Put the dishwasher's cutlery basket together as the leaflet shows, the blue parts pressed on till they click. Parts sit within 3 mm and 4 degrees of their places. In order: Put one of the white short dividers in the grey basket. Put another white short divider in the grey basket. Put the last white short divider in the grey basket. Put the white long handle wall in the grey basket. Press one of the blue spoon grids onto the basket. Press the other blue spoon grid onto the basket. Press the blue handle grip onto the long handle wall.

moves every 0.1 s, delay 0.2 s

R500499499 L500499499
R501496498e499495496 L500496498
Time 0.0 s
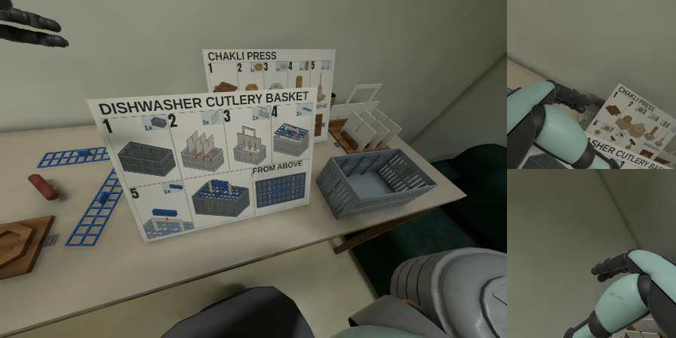C551 R574486327464517592593495537081t513490603i518589604m503590605e625517250 L448511303589521541546460421080t513510603i518411604m503411605e373522217 E479539

R501490496e498485485 L501490497e501494500
R501483495501500500500e498474479 L501482496501500500500e502487498
R501478495e498467480 L501477496e503481497
R501474496e497463483 L501474496e503478498
R501472498e496463486 L501473498e504478500
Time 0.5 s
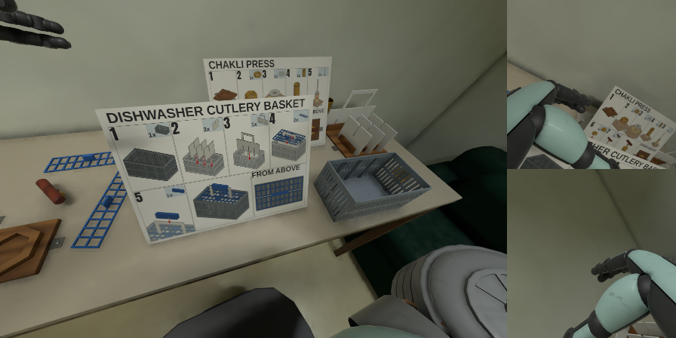C550 R573485329464517592593495537081t513490603i518589604m503590605e623516247 L447511305589521541546460421080t513510603i518411604m503411605e373524219 E479539

R500476499e497467490 L500476500e503479499
R500479500e499471493 L499479501e503480498
R500481500e500473494 L499481500e503481497
R500481499e500473494 L500481499e503481497
R500480498e499472494 L501480499e503481498
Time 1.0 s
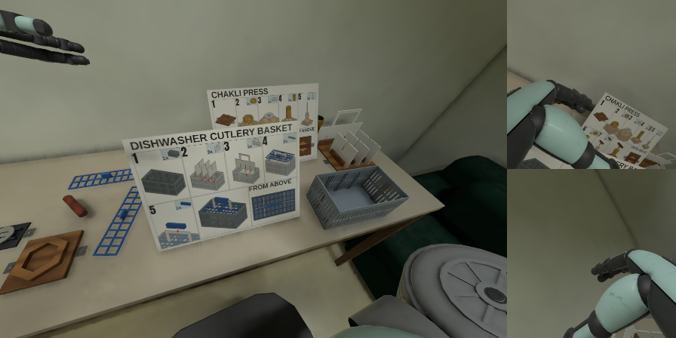C547 R571487336464517592592495538081t513490603i518589604m503590605e619512247 L444512312588521542547460421080t513510603i518411604m503411605e372526224 E479539

R500480499e499472495 L500480499e503481498
R500479500e499472496 L499480499e503481498
R500479500e498472496 L500480500e503480499
R500480500e498472495 L500480500e503480499
R500480500e497471494 L499480500e502481499
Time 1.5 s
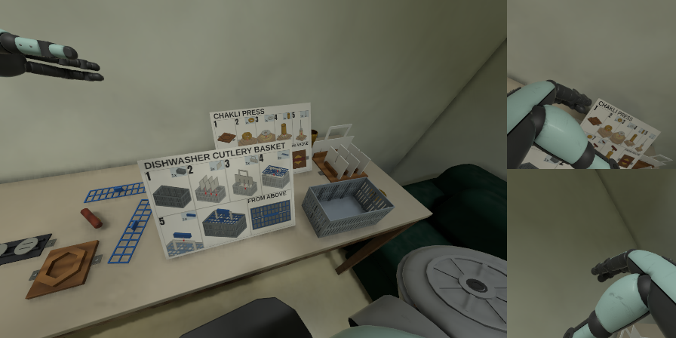C544 R568489342463517591592495538081t513490603i518589604m503590605e616509250 L441515318588521542547460421080t513510603i518411604m503411605e371529229 E479539

R499482500e497471494 L499483500e502482499
R499488500e498475495 L500488500e501485498
R499494500499500500500e497485495
R500498500e497495497 L500499500499500500500
hold
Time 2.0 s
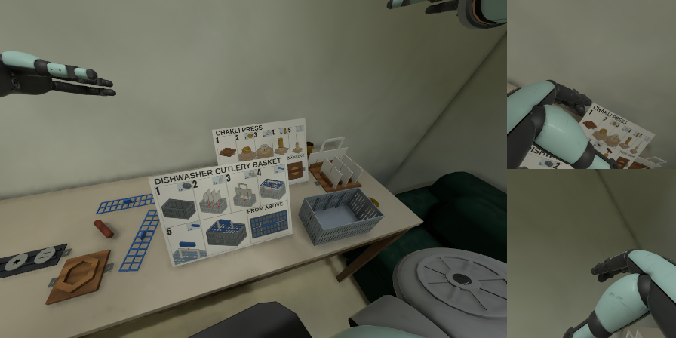C542 R566493348463517591592495538081t513490603i518589604m503590605e613506252 L439518323588521542547460421080t513510603i518411604m503411605e371530232 E479539

hold
hold
hold
E513501
E539504
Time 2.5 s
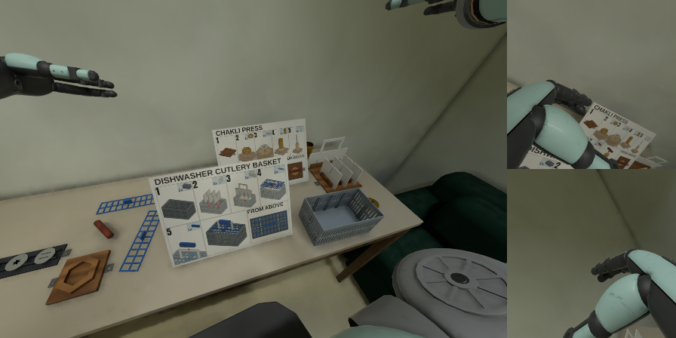C542 R566493348463518591592495538081t513490603i518589604m503590605e612504251 L439519323588522542547460422080t513510603i518411604m503411605e371530232 E479539

E573507
E604510
E625512
E632513
E624512
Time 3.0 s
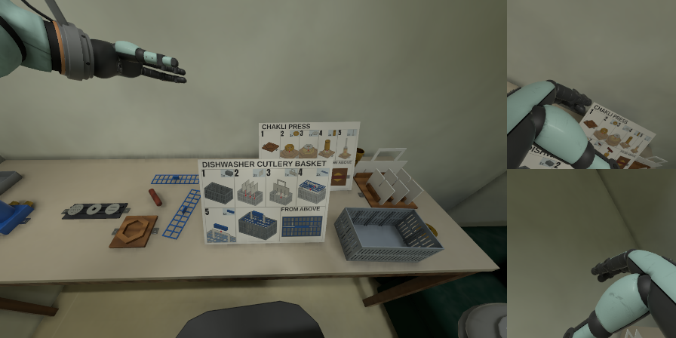C544 R600492321495518598600495506081t513490603i518589604m503590605e613503214 L473518338597522511519460411080t513510603i518411604m503411605e379529274 E498541

E602510
E568507
hold
hold
hold
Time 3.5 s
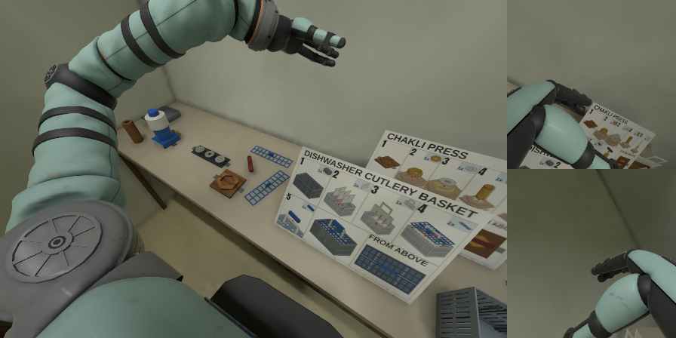C547 R633491252549518586587495451081t513490603i518589604m503590605e586502156 L535517336588522457468460414080t513510603i518411604m503411605e422528333 E530544

hold
hold
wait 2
B499497500
B498490499
B496481497
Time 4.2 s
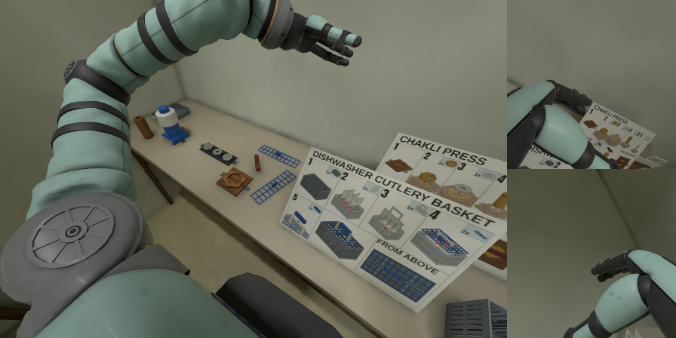C547 R634491249551518584586495449081t513490603i518589604m503590605e584502153 L538517335586522454465460415080t513510603i518411604m503411605e425528335 E532544

B494472496
B492463496
B490455495
B489448493
B488443493
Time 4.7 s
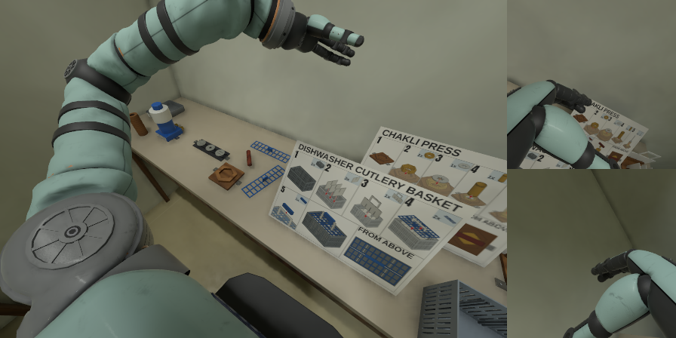C547 R634491248551518584586495449081t513490603i518589604m503590605e583503154 L539517334586521454465460415080t513510603i518411604m503411605e424528336 E532544

B487439493
B486436492
B486434492
B486434492
B486436492
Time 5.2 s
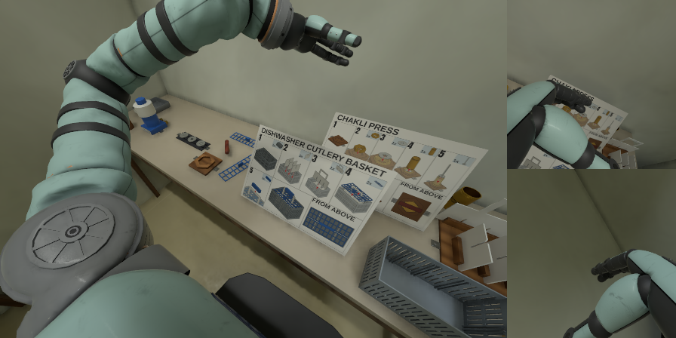C547 R634491248551518584586495449081t513490603i518589604m503590605e582502156 L538517335586521454465460415080t513510603i518411604m503411605e422528337 E532544

B487439492
B488444493
B489449494
B490456494
B492464495
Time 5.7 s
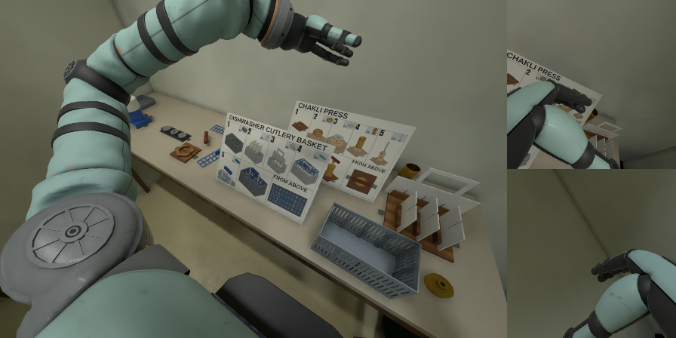C547 R634491249551518584586496449081t513490603i518589604m503590605e581502156 L538517335586522454465460415080t513510603i518411604m503411605e421528338 E532544

B494472497
B496481498
L496499502 B498491499
hold
hold
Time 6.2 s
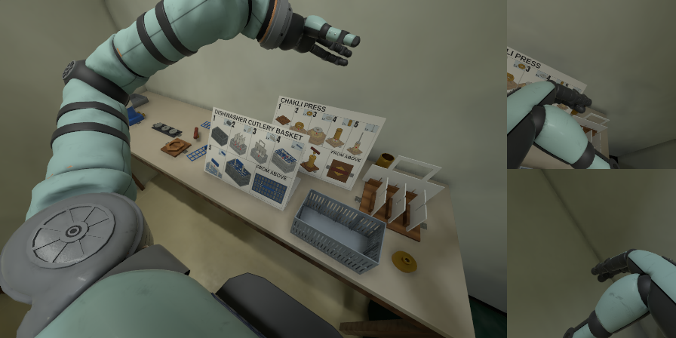C547 R633491249551518584586496449081t513490603i518589604m503590605e582502155 L538517335586522454465460415080t513510603i518411604m503411605e423528336 E532544

hold
hold
hold
hold
hold
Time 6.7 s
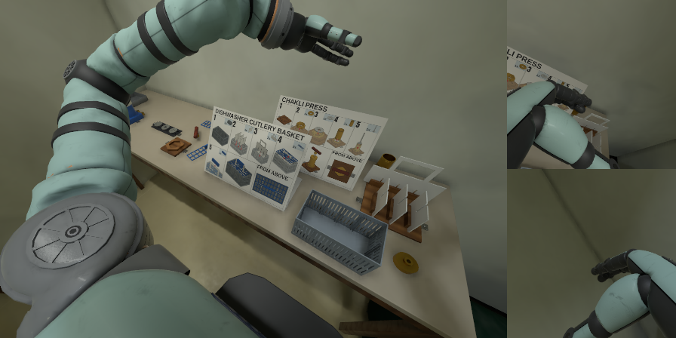C547 R634491248551518584586495449081t513490603i518589604m503590605e584502153 L538517335586521454465460415080t513510603i518411604m503411605e425528335 E532544

hold
hold
hold
hold
R499501500501498502500
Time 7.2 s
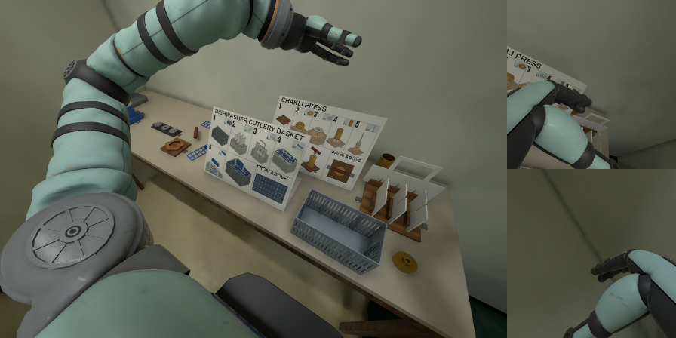C547 R634491249551518584586495449081t513490603i518589604m503590605e584502153 L538517335586522454465460415080t513510603i518411604m503411605e425528335 E532544

R499504504501496505500
R499506508502494508500e506502502
R497508512503491511500e507503502
R494510516505489513500e511506502
R492510519506486516500e514508504
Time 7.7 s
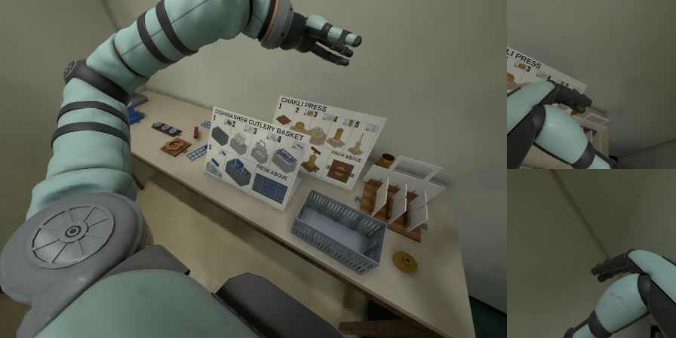C547 R633494252543520588589505455081t513490603i518589604m503590605e586503154 L538517335586522454465460415080t513510603i518411604m503411605e425528335 E532544

R488510522508483519500e516509505
R484507525510481522500e518510506
R480503527512479524500e520511508
R477497528515478526500e522513510
R474490527518477528500e523514512
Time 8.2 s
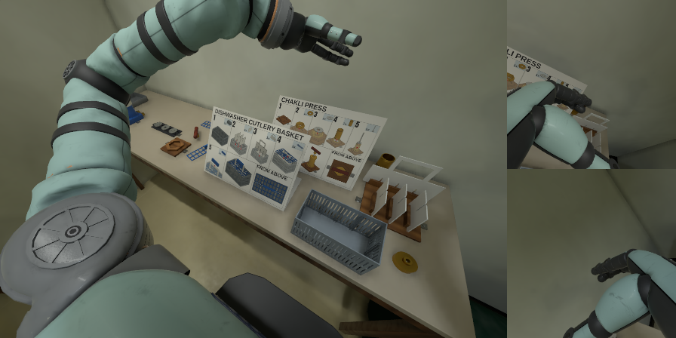C547 R626499265507515599590542487081t513490603i518589604m503590605e594507156 L538517335586522454465460415080t513510603i518411604m503411605e425528335 E532544

R473481525520476531500e524515514
R475472523523477534500e524515517
R481464519525478536500e524515519
R489457515527480539500
R500454512527483542500
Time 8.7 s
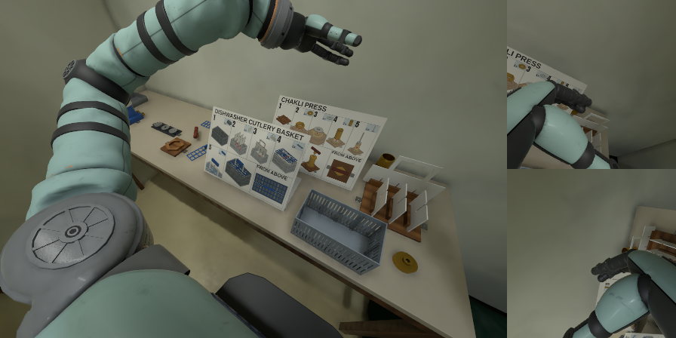C547 R612489279470469590546578542081t513490603i518589604m503590605e607515163 L538517335586522454465460415080t513510603i518411604m503411605e424528335 E532544

R512455510526486544500
R525459510524488547500e520515530
R537469512521491550500e518515531
R545481517516494552500
R549497524511495552500
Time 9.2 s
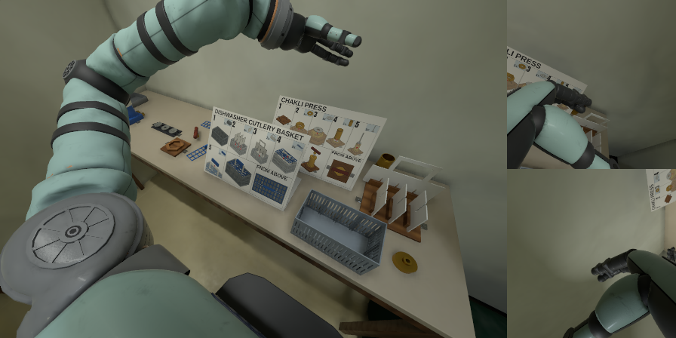C547 R619464285501417555468552579081t513490603i518589604m503590605e618523177 L538517335586522454465460415080t513510603i518411604m503411605e424528335 E532544

R548512531505496552500e513516539
R542528538499496552500e510514540
R530542544493496550500e506510537
R517551546488494548500e504510539
R501557548484492545500e501508538
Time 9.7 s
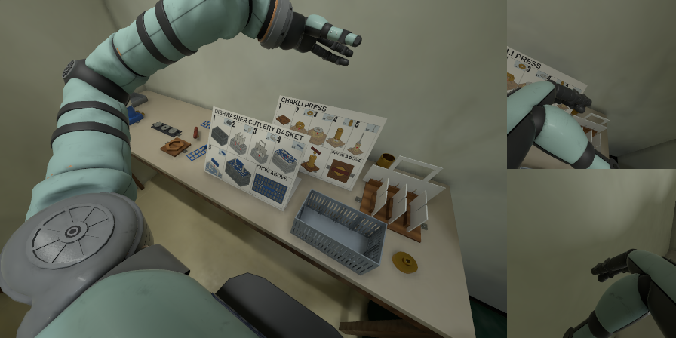C547 R647471301570449550438493578081t513490603i518589604m503590605e626531196 L538517335586522454465460415080t513510603i518411604m503411605e424528335 E532544

R486559546481490541500e499506538
R473560542479488537500e497506536 Le501499500
R464556537477487532500e495503535
R462554532475487527500e492507540
R465548526474487522500e489507542
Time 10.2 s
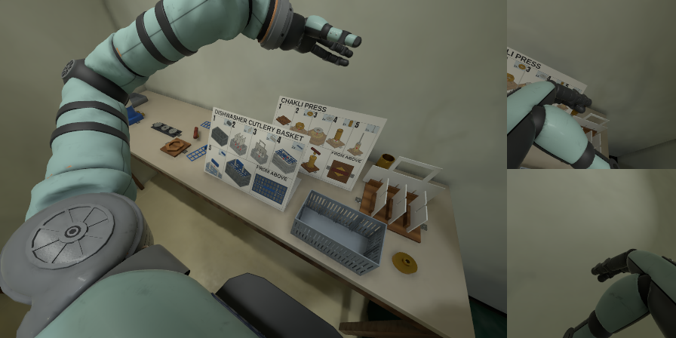C547 R643507327569529566441471575081t513490603i518589604m503590605e626535216 L538517334586522454465460415080t513510603i518411604m503411605e424527334 E532544

R470543520475487516500e487505540
R475538514477486510500e486504536
R478531509480486506500e485505532
R479525506484487505500e485505529
R480522504487488504500
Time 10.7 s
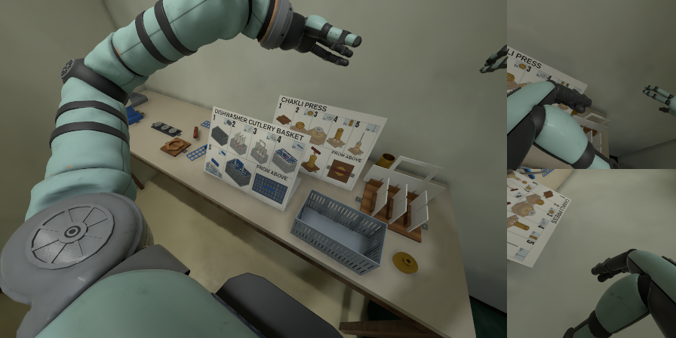C547 R625533339537575555430485569081t513490603i518589604m503590605e621538236 L538517334586522454465460415080t513510603i518411604m503411605e424527334 E532544

R482517502490488503500
R485512500492490502500
R489508499495493502500
R493505499497496501500
hold
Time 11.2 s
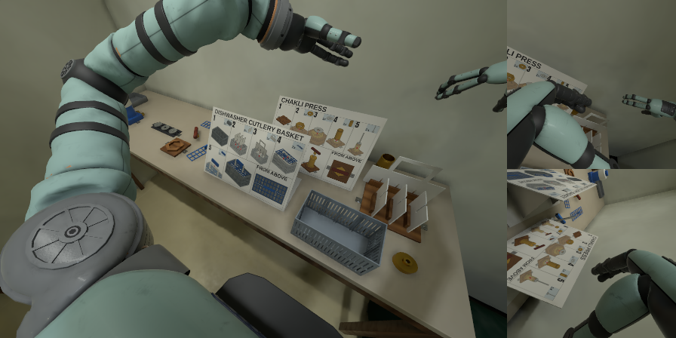C547 R615545341522587544417493555081t513490603i518589604m503590605e614540247 L538517334586522454465460415080t513510603i518411604m503411605e424528334 E532544

hold
hold
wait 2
R499497497
hold
hold
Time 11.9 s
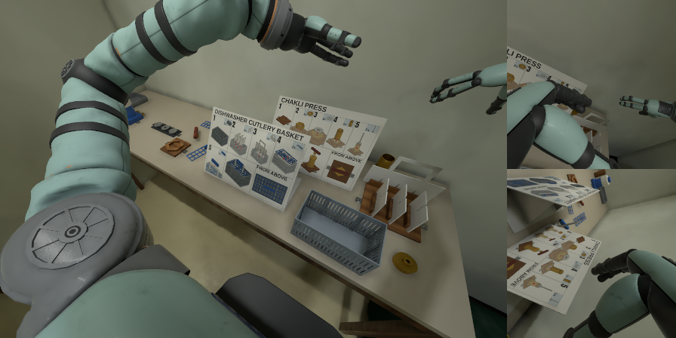C547 R614546341520588543415494553081t513490603i518589604m503590605e613540249 L538517334586522454465460415080t513510603i518411604m503411605e424528334 E532544

hold
R500511498t500505501i500495501m500495500
R500525498t500510501i500490501m500489500
R500537499t500511501i500488501m500488500
R499546499t500513500i500488500m500488500
R499550498500500501500t500512500i500489500m500488500
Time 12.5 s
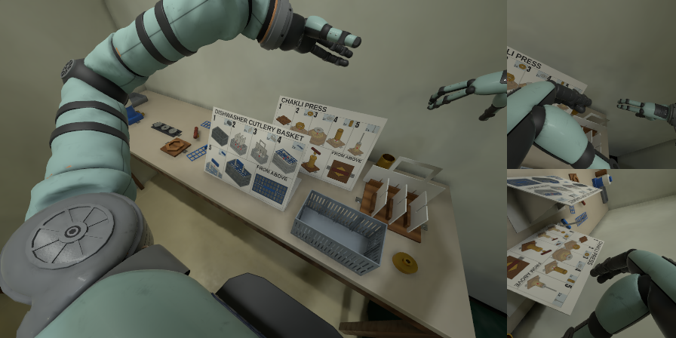C547 R614551341520588543415494553078t513494604i518584605m503585605e615544247 L538517334586521454465460415080t513510603i518411604m503411605e424528334 E532544

R500550498t500512500i500489500m500488500
R500550498t500513500i500489500m500488500
R499550499t500508500
R499550499t500510499i500494499m500497499
R499549499t500499500i500498500m500498500
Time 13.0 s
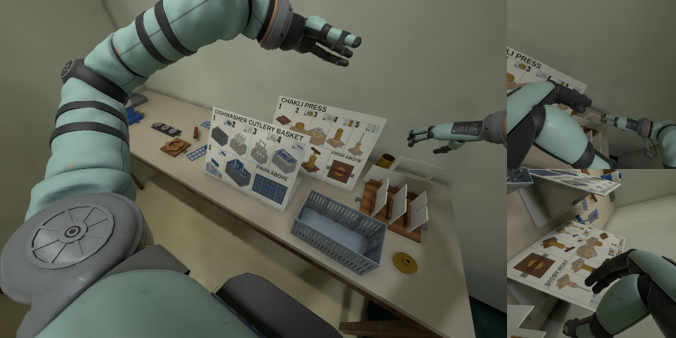C547 R614579341520588543416493553042t513512605i518566606m503566605e616561243 L538517334586522454465460415080t513510603i518411604m503411605e424528334 E532544

R499547499t500503500i500497500m500496500
R499543498t501513497i500490498m500494499
R499533498t500501500i500498500m500499500
R499523498t500507499i500495499m500497500
R500511499t499495501i500504501m500501501
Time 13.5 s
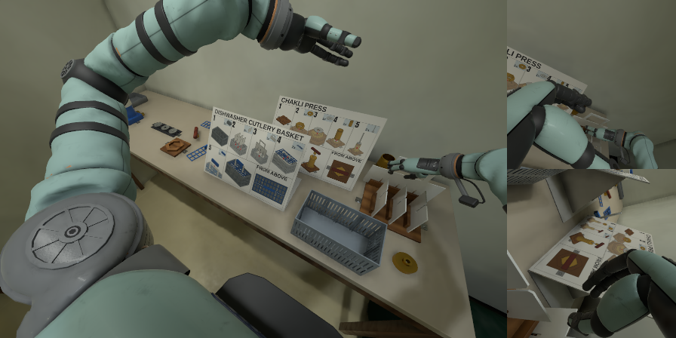C547 R614607341519588543415493553026t513521604i518558605m504559605e612576241 L538517334586522454465460415080t513510603i518411604m503411605e424528334 E532544

R500502499
Rt500496501m500501500
hold
R499499499
R499506499
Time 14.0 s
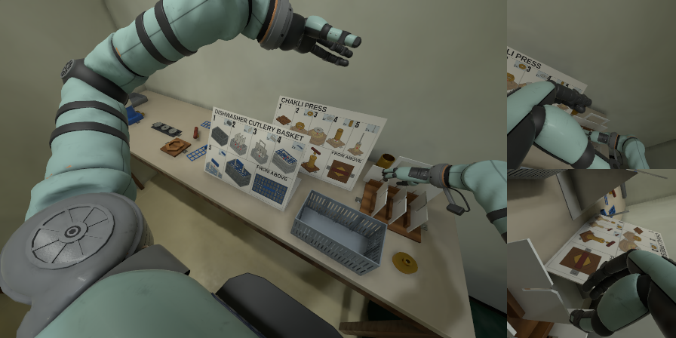C547 R614613341520588543415493553026t513521604i518558605m504559605e611579241 L538517334586522454465460415080t513510603i518411604m503411605e424528334 E532544

R500513498
R500515498
R500513499
R500507499
hold
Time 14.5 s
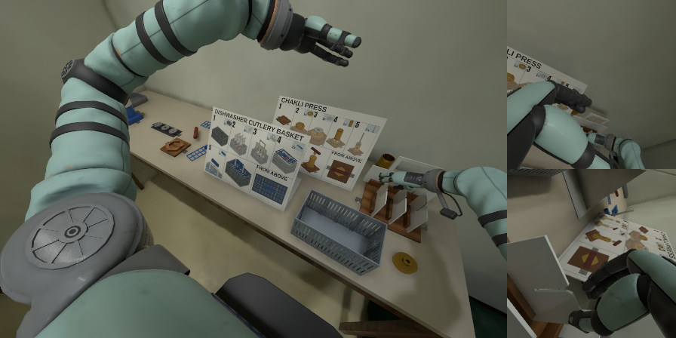C547 R614619341519588543415493553026t513520605i518559605m504559605e610581241 L538517334586522454465460415080t513510603i518411604m503411605e424528334 E532544

hold
hold
R499502498t500506500i500495500m500495500
R499506498
R499506499t500506500i500495500m500495500
R500503499t500505500i500495500m500495500
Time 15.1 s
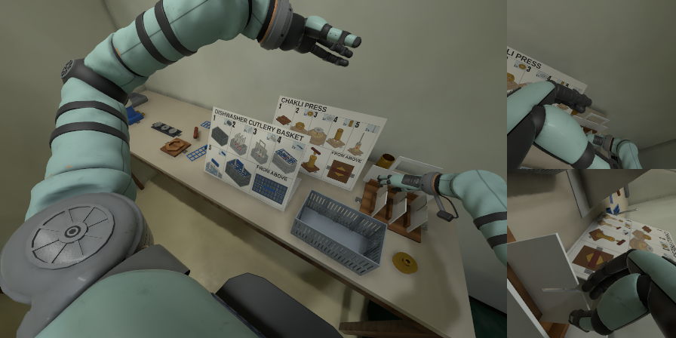C547 R614622341520588543415493553022t513523605i518557605m504557605e609582241 L538517334586522454465460415080t513510603i518411604m503411605e424528334 E532544

R500501499t500505500i500495500m500495500
Rt500505500i500495500m500495500
Rt500505500i500495500m500495500
Rt500505500i500495500m500495500
Rt500505500i500494500m500495500
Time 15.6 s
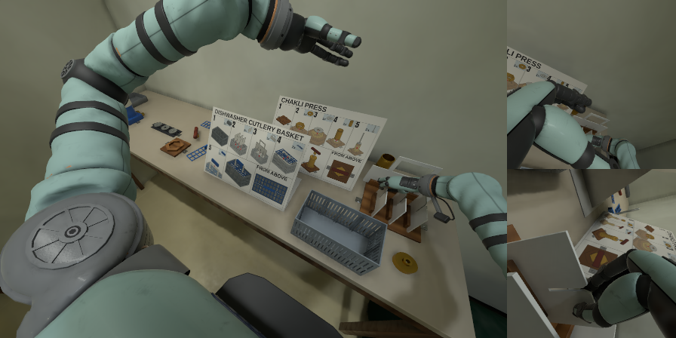C547 R614624341520588543415493553007t513530605i518549605m504549605e608583241 L538517334586521454465460415080t513510603i518411604m503411605e424528334 E532544

Rt500505500i500495500m500495500
Rt500505498i500497499m500499499
Rt501509496i499496497m500498498
Rt501510496
R500498499500501500500t501512496i500493497m500495498
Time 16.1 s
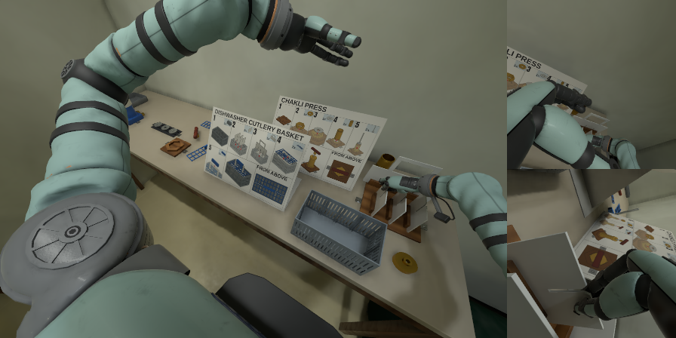C547 R614624341520588543415493553000t513533605i518544606m503545606e608583241 L538517334586521454465460415080t513510603i518411604m503411605e424528334 E532544

hold
R499498498i500492498
hold
R500496499
R500487499
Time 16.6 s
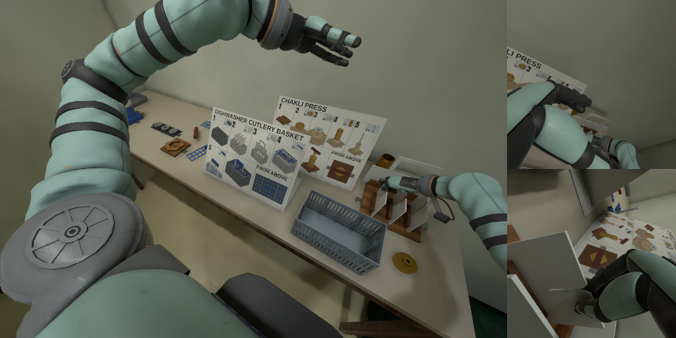C547 R614624341520588543416493554000t513534605i519544606m503545605e608583241 L538517334586521454465460415080t513510603i518411604m503411605e424528334 E532544

R499477499
R499469499
R499465498
R497460498
R493457497
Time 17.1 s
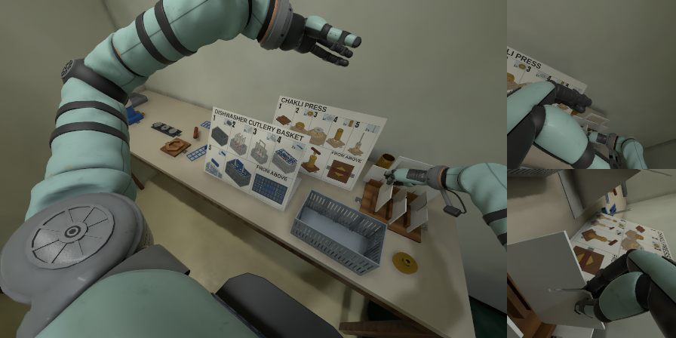C547 R614613341520588543416493554000t513533605i518544606m503545605e610580241 L538517334586521454465460415080t513510603i518411604m503411605e424528334 E532544

R483457494
R473460490500501500500
R464467487
R457476484
R453484483500501501500
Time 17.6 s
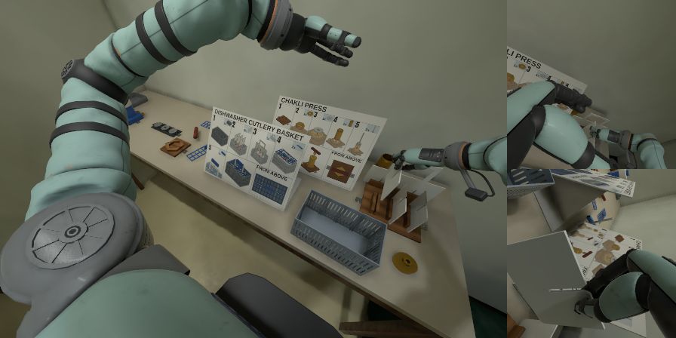C547 R604591338521588543417494555000t513533605i518544606m503545605e616571238 L538517334586521454465460415080t513510603i518411604m503411605e424528334 E532544

R451491483
R450495483
R450498483500500500500
R450499483500501500500
R450500483
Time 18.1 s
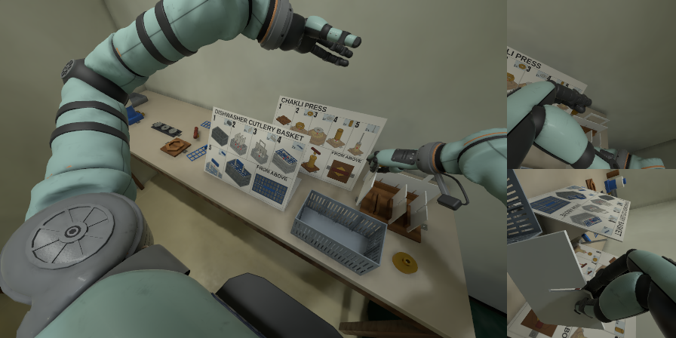C547 R578586329522588542417493556000t513533605i518544606m503545605e618569236 L538517334586521454465460415080t513510603i518411604m503411605e424528334 E532544

R453504484
R459508485499500501500
R472512489
R485514494
R494509496
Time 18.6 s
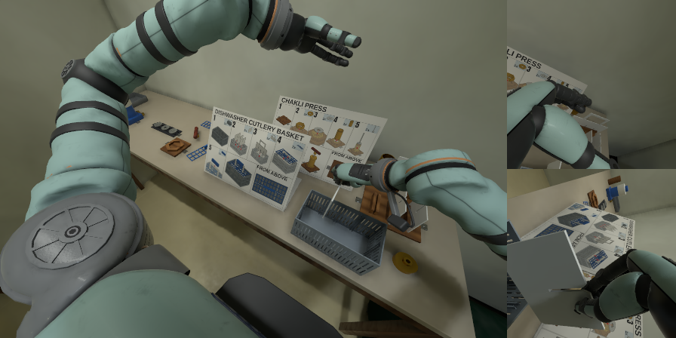C547 R554589321522588542418494557000t513533605i518544606m503545605e614571242 L538517335586521454465460415080t513510603i518411604m503411605e424528334 E532544

hold
hold
hold
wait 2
R500499500
hold
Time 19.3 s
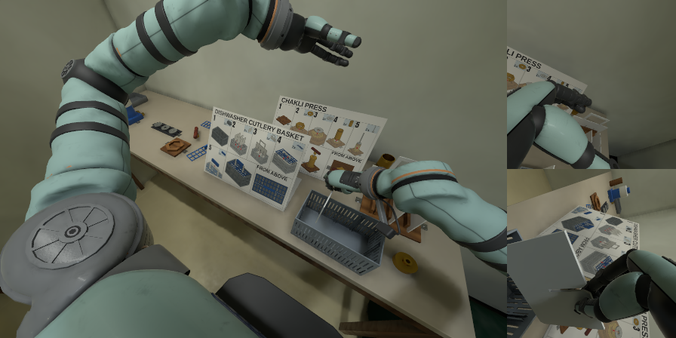C547 R551592320522588542418493557000t513533605i518544606m503545605e613574242 L538517334586521454465460415080t513510603i518411604m503411605e424528334 E532544

hold
hold
R501503497500499501500
R501508497499497502500
R500511497
R500512498499499500500
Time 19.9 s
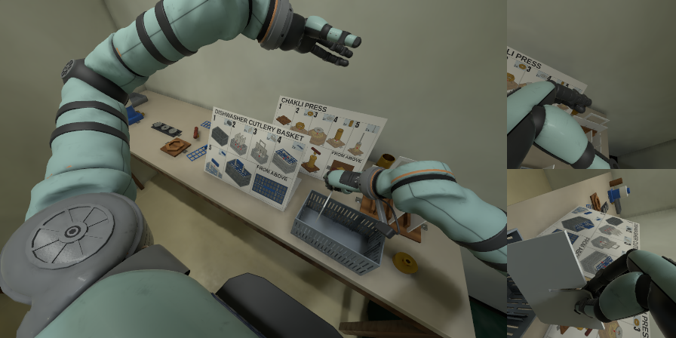C547 R552593320521588542418493557000t513533605i518544606m503545605e613575242 L538517335586521454465460415080t513510603i518411604m503411605e424528334 E532544

R500510499
R500509499
R500509499
R500508499
R500504498
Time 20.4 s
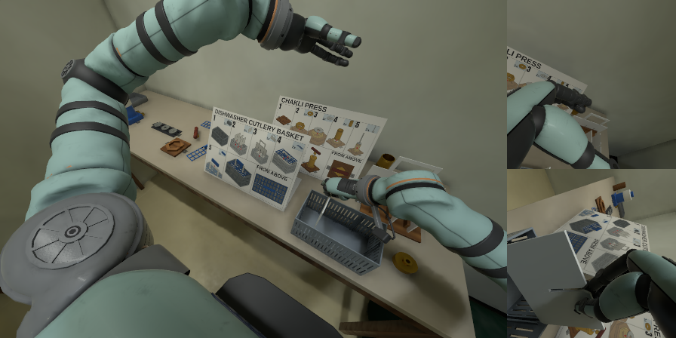C547 R552600320519589541417493555000t513533605i518544606m503545605e612578240 L538517335586521454465460415080t513510603i518411604m503411605e424528334 E532544

hold
hold
R500509499
R500521499
R500528499
